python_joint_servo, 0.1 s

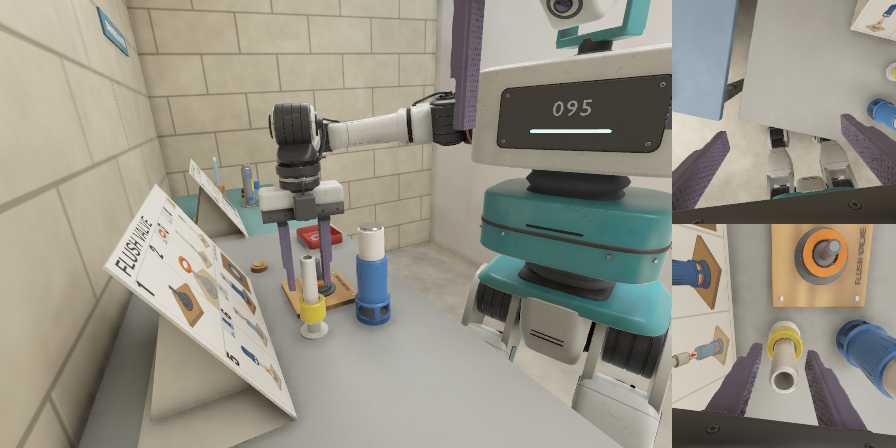R joints 79 58 -72 108 -94 99 -11, 439 -284 108, 0 0 -100, -87 50 0, 50. L joints 139 12 -110 73 137 -98 55, 437 49 371, 0 0 -100, 0 -100 0, 128. Torso joints 324. Camera 741 125 383, -64 -70 -33, -72 69 -6
right.servo_j([1.370, 1.008, -1.262, 1.885, -1.635, 1.736, -0.195])
right.gripper.move(0.050)
left.servo_j([2.419, 0.201, -1.927, 1.267, 2.396, -1.705, 0.967])
left.gripper.move(0.128)
torso.move(0.324)

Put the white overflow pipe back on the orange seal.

right.servo_j([1.371, 1.006, -1.262, 1.882, -1.634, 1.738, -0.196])
right.gripper.move(0.010)
